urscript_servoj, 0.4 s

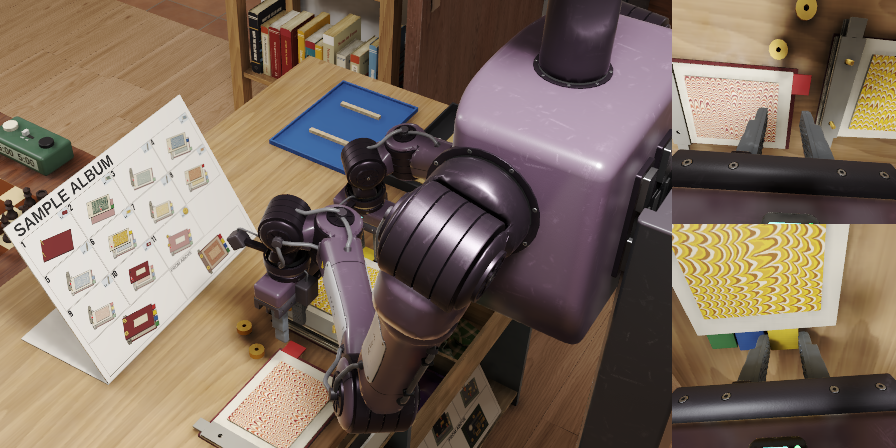R joints 5 10 -1 81 -45 -84 -45, 451 -255 30, -1 -11 -99, 100 0 -1, 31. L joints 13 -1 -47 84 68 -99 159, 418 25 97, -1 0 -100, 0 -100 0, 35. Torso joints 927. Base. Camera -228 842 1204, 43 -62 -65, -83 -56 0
servoj([0.0846, 0.1791, -0.0221, 1.4086, -0.7802, -1.4676, -0.7907]) # right
rq_move(183) # right
servoj([0.2237, -0.0170, -0.8193, 1.4646, 1.1821, -1.7359, 2.7748]) # left
rq_move(174) # left
set_torso([0.927])
set_base([0.000, 0.000, 0.0000])

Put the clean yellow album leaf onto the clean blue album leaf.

servoj([0.0858, 0.2029, -0.0696, 1.4155, -0.7555, -1.4683, -0.7701]) # right
rq_move(253) # right
set_base([0.000, 0.000, 0.0002])
